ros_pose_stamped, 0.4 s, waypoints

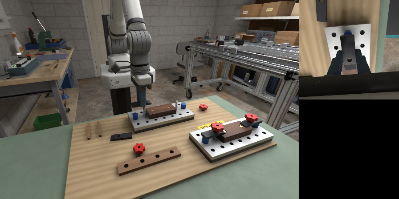R 531 15 115, 0 0 -100, -100 -5 0, 25. Base. Camera 1048 -112 404, -84 26 -47, 30 95 -1
pose: {position: {x: 0.5311, y: 0.0147, z: 0.1148}, orientation: {x: 0.726, y: -0.688, z: 0.001, w: 0.001}}
gripper: {position: 0.0253}
base: {forward: 0.0000, left: 0.0000, turn_left: 0.000}

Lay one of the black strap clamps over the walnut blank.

pose: {position: {x: 0.5312, y: 0.0158, z: 0.1116}, orientation: {x: 0.723, y: -0.690, z: 0.000, w: 0.001}}
gripper: {position: 0.0000}
base: {forward: 0.0001, left: 0.0000, turn_left: 0.000}
